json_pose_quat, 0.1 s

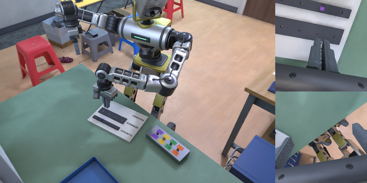R 325 -271 258, 0 0 -100, -68 -74 0, 110. L 464 1 72, 4 -1 -100, -6 -100 1, 4. Base. Camera 1056 518 879, -64 -36 -68, -49 87 -1
{"right": {"position": [0.325, -0.271, 0.258], "rotation": [0.000, 0.932, -0.363, 0.001], "gripper": 0.110}, "left": {"position": [0.464, 0.001, 0.072], "rotation": [0.004, 0.999, -0.030, 0.019], "gripper": 0.004}, "base": [0.000, 0.000, 0.000]}

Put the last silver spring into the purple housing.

{"right": {"position": [0.326, -0.271, 0.257]}, "left": {"position": [0.465, 0.050, 0.087], "rotation": [0.012, 0.998, -0.051, 0.044], "gripper": 0.006}}
